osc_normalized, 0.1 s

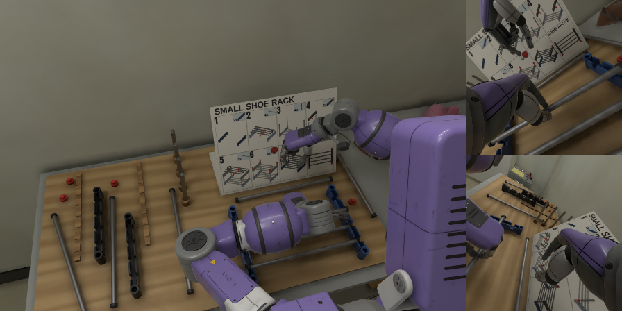R 583 -16 172, -1 0 -100, 34 94 -1, 16, tips 15 25 124, 15 68 126, 6 43 74, -10 41 66. L 448 16 80, 0 -1 -100, -100 1 0, 2, tips 15 -34 124, 17 -56 126, 6 -45 63, -10 -43 56. Base. Camera 18 352 982, 60 -19 -77, -26 -96 3

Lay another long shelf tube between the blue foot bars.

[0.000, 0.000, 0.000, 0.000, 0.000, 0.000, 0.68, 0.000, 0.000, 0.000, 0.000, 0.000, 0.000, 0.000, 0.000, 0.000, 0.000, 0.000, 0.000, 0.004, -0.001, -0.004, 0.000, 0.000, 0.000, 0.99, 0.000, 0.000, 0.000, 0.000, 0.000, 0.000, 0.000, 0.000, 0.000, 0.000, 0.000, 0.000, 0.000, 0.000, 0.000]
